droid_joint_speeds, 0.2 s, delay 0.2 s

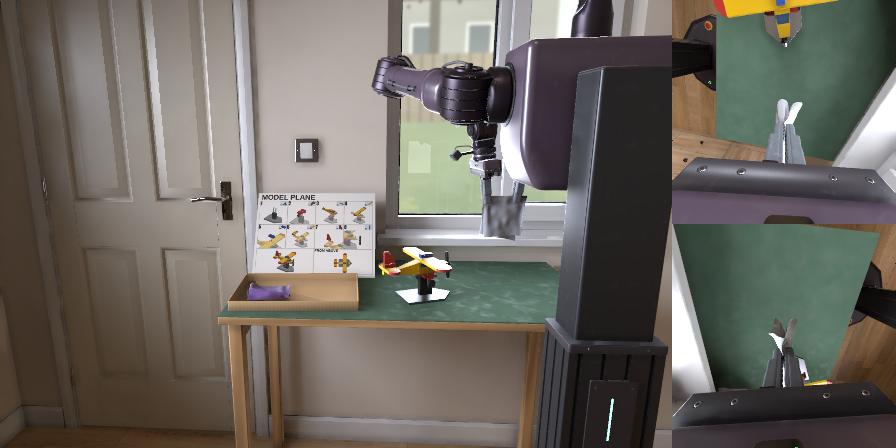R joints 103 19 -106 93 -71 14 66, 479 -12 285, -2 12 -99, -99 -16 0, 3. L joints 105 31 -107 105 -70 11 83, 465 77 285, 1 -12 -99, 99 16 -1, 3. Torso joints 843. Base. Camera -921 419 514, 97 7 -21, 7 -100 -1

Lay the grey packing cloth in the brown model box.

[0.00, -0.02, 0.00, -0.04, -0.01, 0.04, 0.01, 0.95, 0.00, 0.01, 0.00, 0.00, 0.00, 0.00, -0.06, 0.98, 0.003, 0.000, 0.000, 0.00]
